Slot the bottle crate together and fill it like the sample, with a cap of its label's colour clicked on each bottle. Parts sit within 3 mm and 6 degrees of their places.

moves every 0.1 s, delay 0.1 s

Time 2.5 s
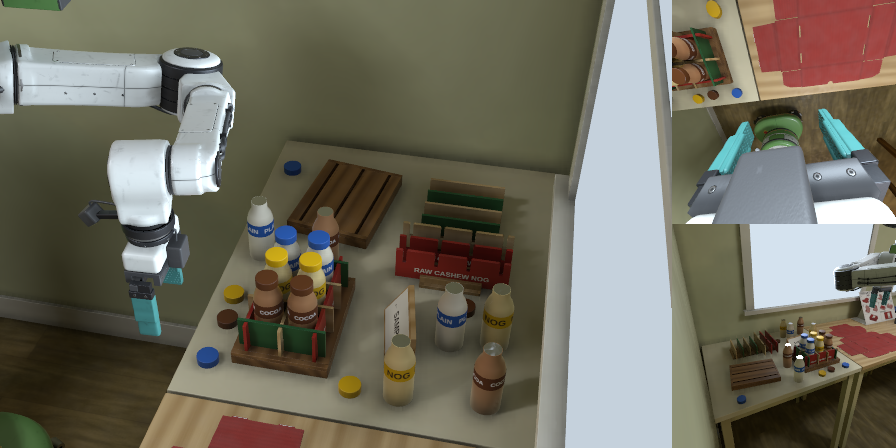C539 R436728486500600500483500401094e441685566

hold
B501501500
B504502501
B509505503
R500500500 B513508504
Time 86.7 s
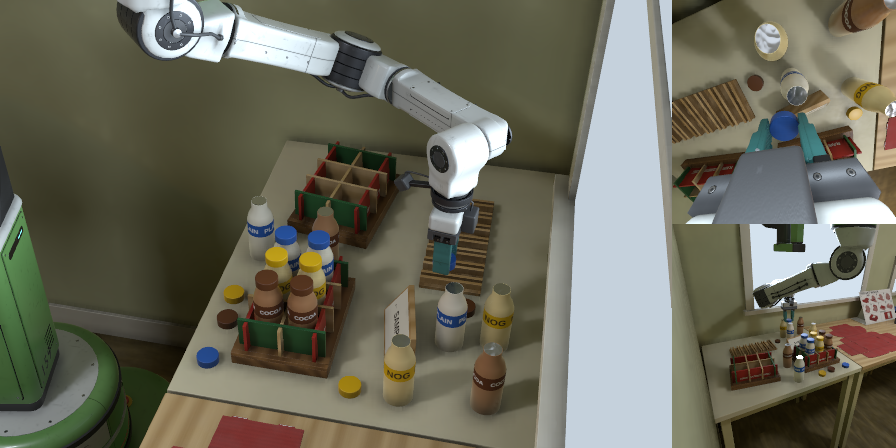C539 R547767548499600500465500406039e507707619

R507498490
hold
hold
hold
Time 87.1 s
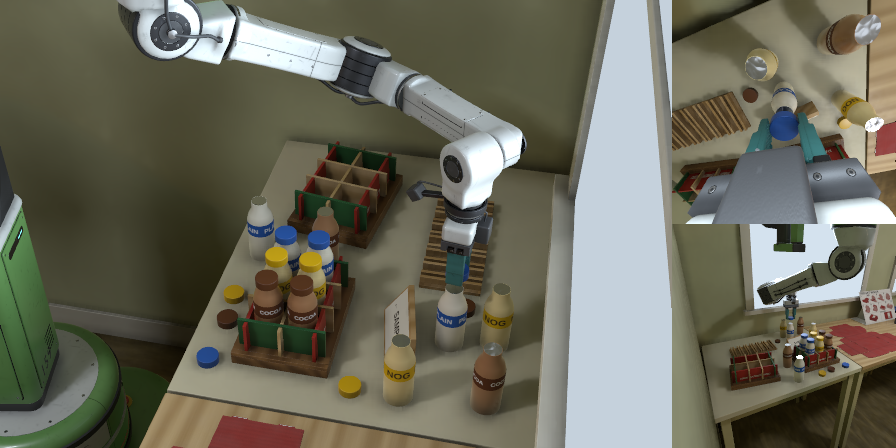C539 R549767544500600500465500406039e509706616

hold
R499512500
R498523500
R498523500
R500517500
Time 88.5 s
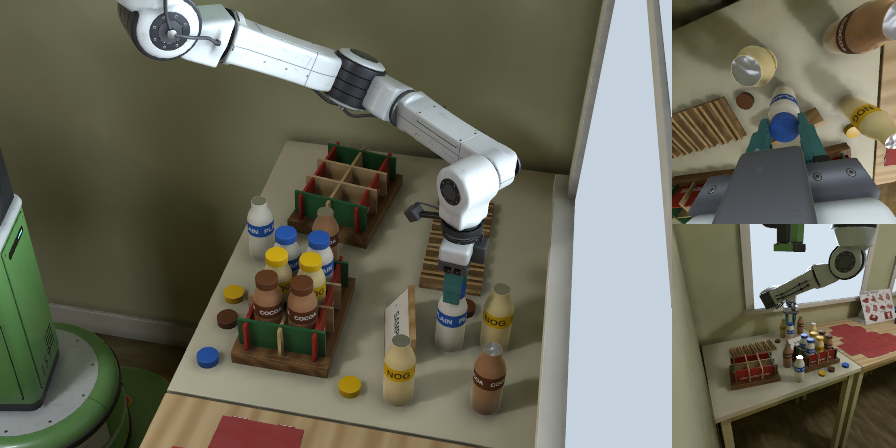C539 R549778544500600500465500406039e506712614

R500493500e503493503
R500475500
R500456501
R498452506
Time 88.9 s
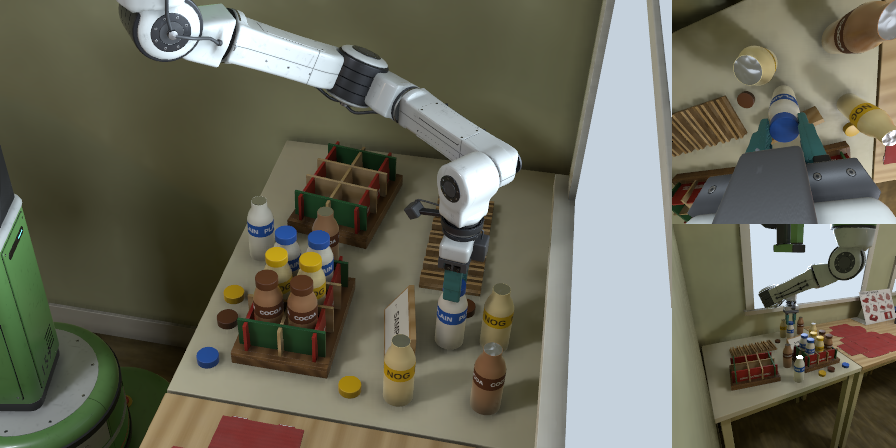C539 R549771544500600500465500406039e508708616

R496457514
R492469527500499500500e494487528
R489481539e487493536
R486490547500498500500e480498541
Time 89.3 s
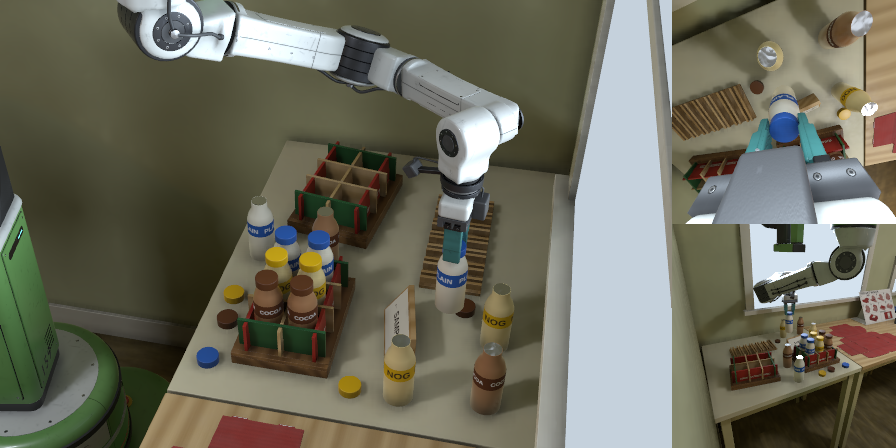C539 R547756552501600500465500406039e506703627

R485493550e475501542
R484495551500498501500e472500541
R485495551e470499540
R485495551501498500500e469497538
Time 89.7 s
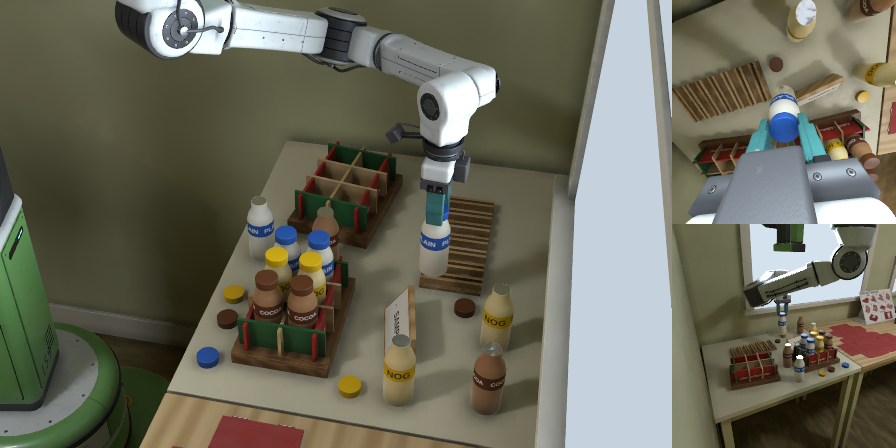C539 R540754574500600499468499405039e494703645

R485495551
R485495551500499500500
R485495551500498501500
R484495551500498501500
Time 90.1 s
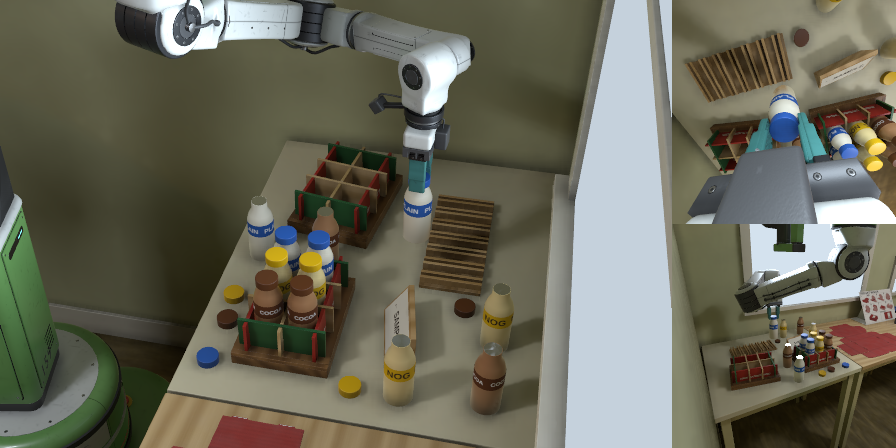C539 R534752596501600500470500405039e479702660

R485495550500498500500e462493527
R485495551500498500500e461491525
R485495551e462492521
R485496551500499500500e462494517
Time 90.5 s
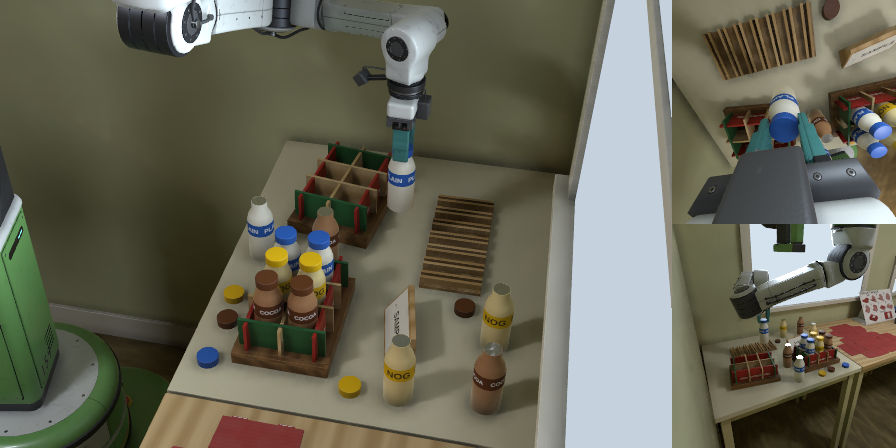C539 R528750618500600500472500404039e462700671

R485498551501498500500e463494515
R485499551501498500500e464494513
R485500551500498500500e465495510
R485501549e468495508
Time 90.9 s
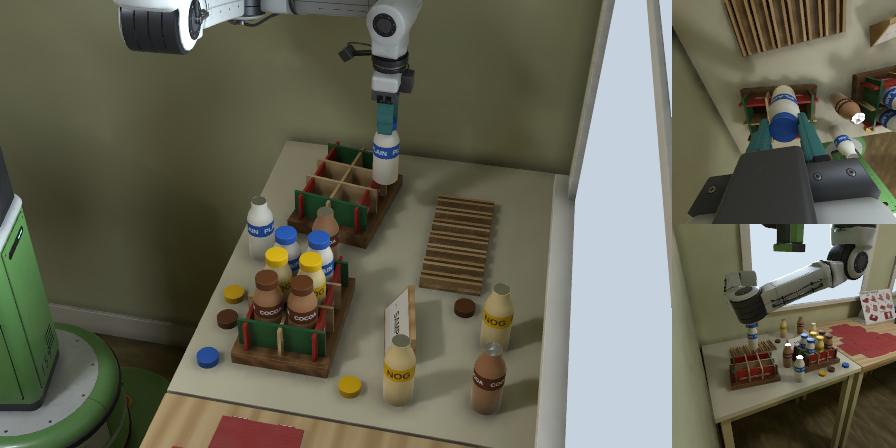C539 R522750639500600500475500403039e446698676

R487503545500498500500e472495506
R490503534
R493502522
R496501510
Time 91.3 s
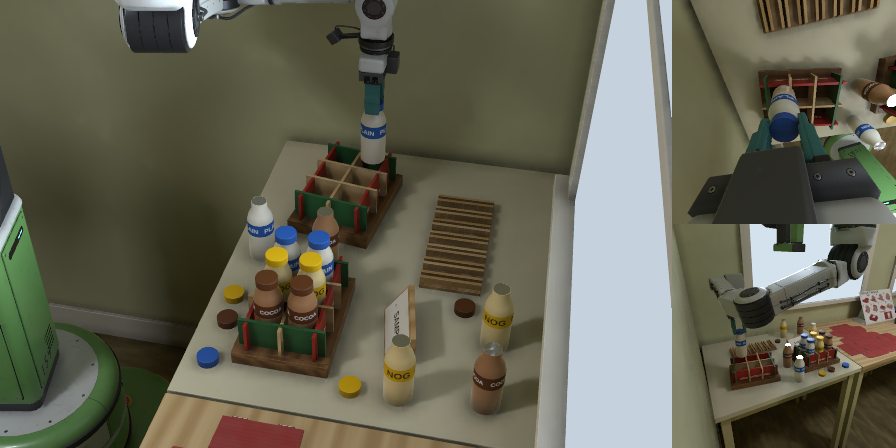C539 R517751657500600500477500403039e437697678

hold
hold
hold
R501507500
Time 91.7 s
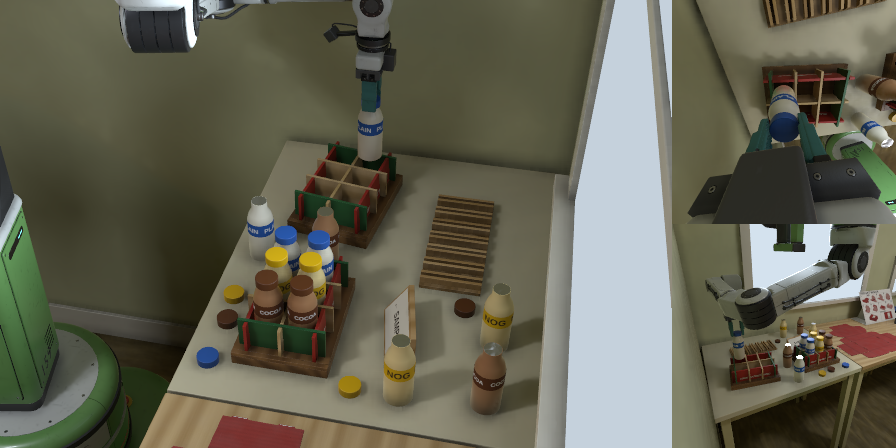C539 R517752658500600500477500403039e436697678

R501517500
R501524500
R501525500
R500528499
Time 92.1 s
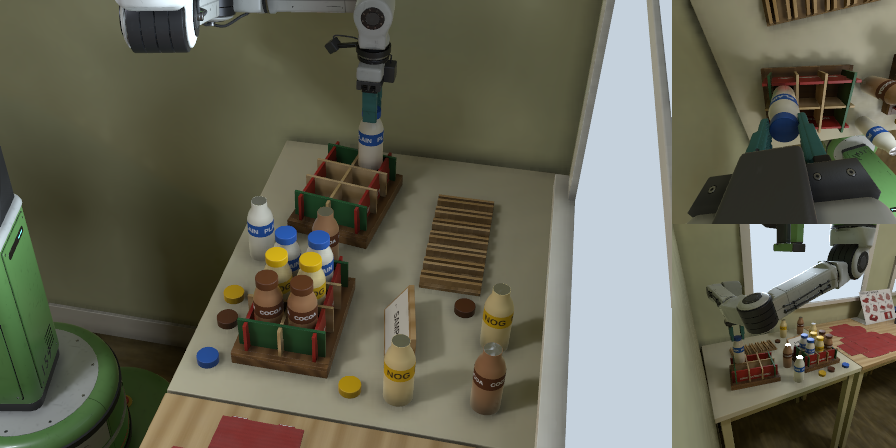C539 R517761658500600500477500403039e436702676

R500528499
R500521500
R500511500
R500504500
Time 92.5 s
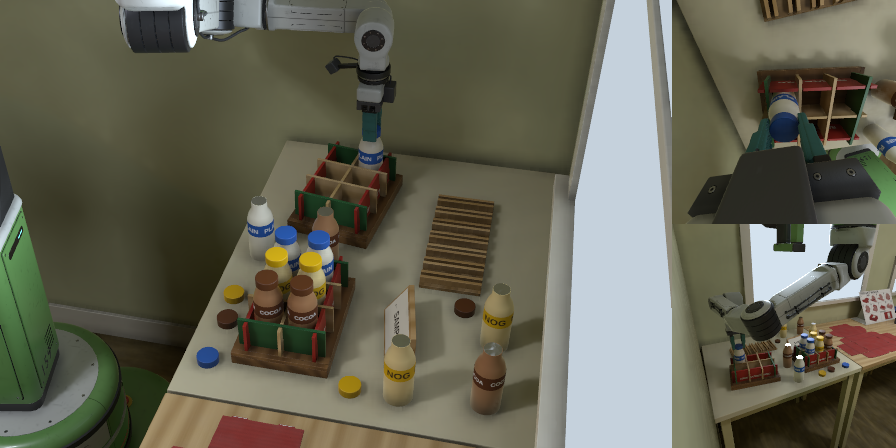C539 R517771658500600500477500403039e436707674

hold
hold
R500499500
hold
hold
hold
R500500500500500500513
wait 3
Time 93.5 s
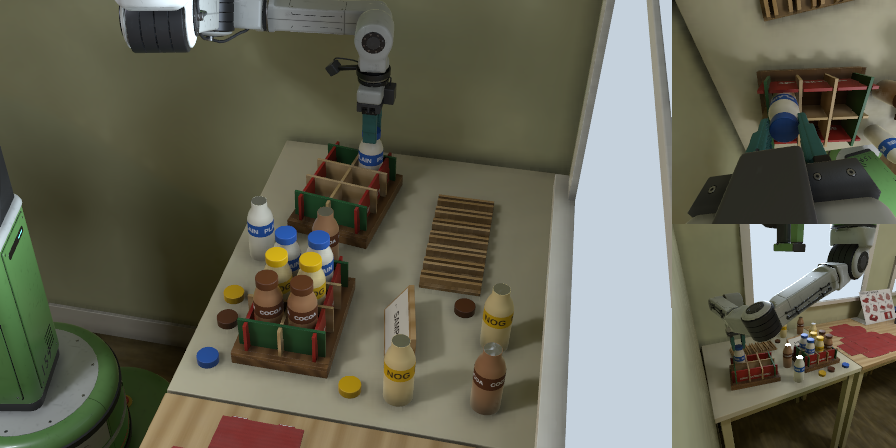C539 R517771658500600500477500403039e436707674

hold
hold
hold
hold
R500491499
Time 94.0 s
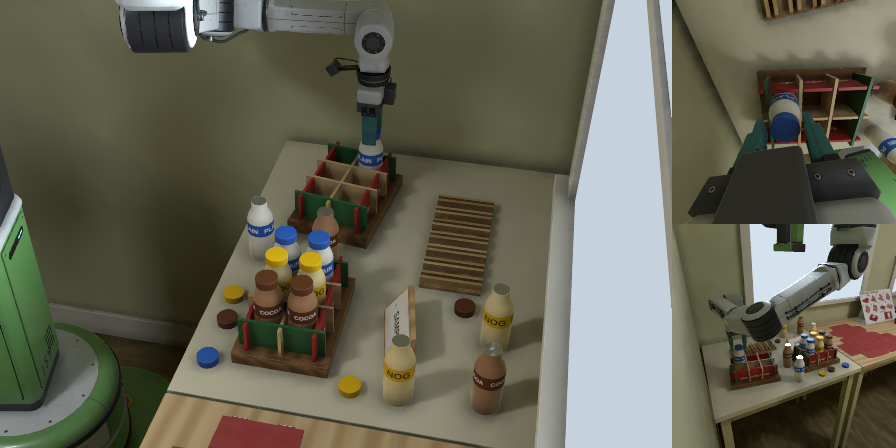C539 R517771658500600500477500403052e436707674

R500482498
R503473494
R506471487
R511481475
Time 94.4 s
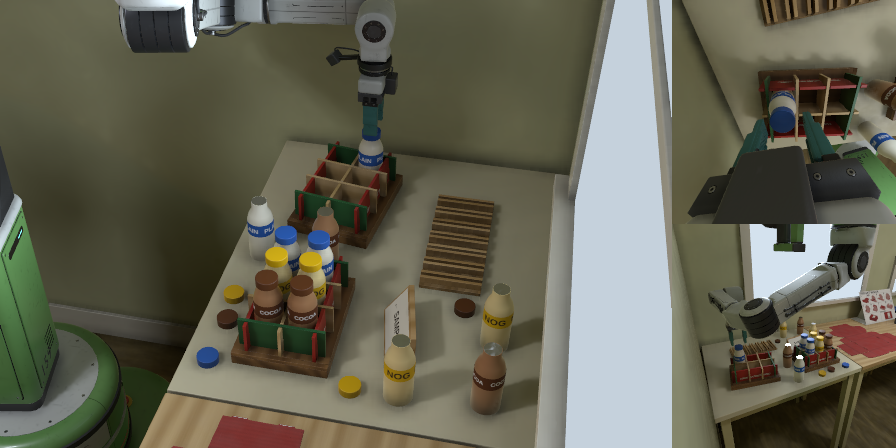C539 R519761655500600500477500403052e438703676

R516497464
R520511456e532507491
R521518454
R521522454
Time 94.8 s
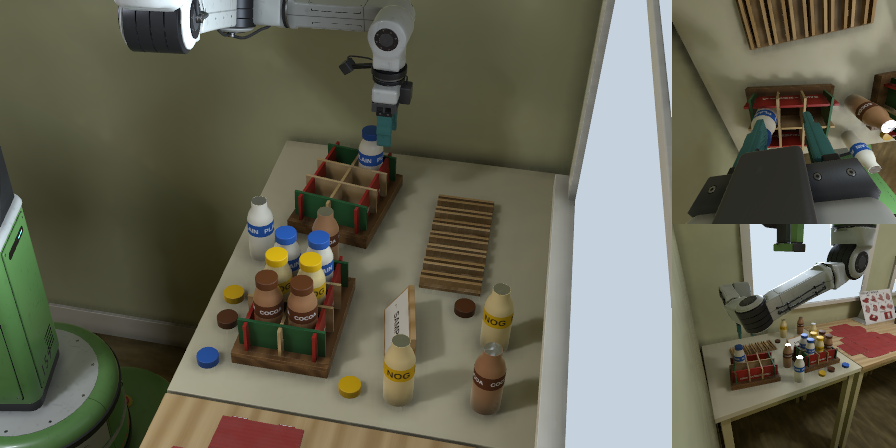C539 R526764638500600500477500403052e451706672

R521524454
R521524453500500500500
R521523453
R521523454e534512475
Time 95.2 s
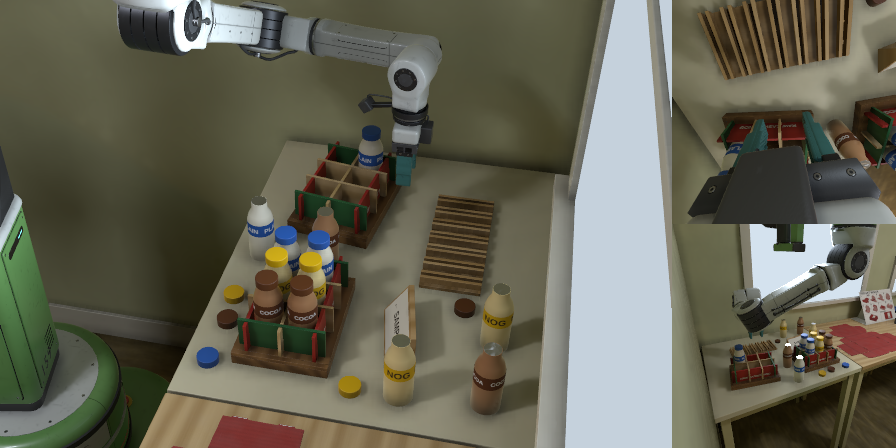C539 R535774618499600500477500403052e465713662

R521523454
R520523454
R520523454
R520523454
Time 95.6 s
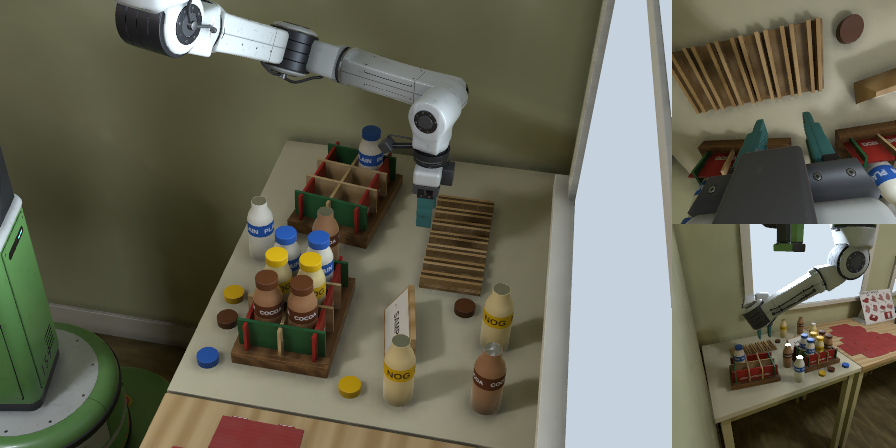C539 R544784598499600500477500403052e479718649

R521523454e530507464
R521523454
R521524455
R519524456
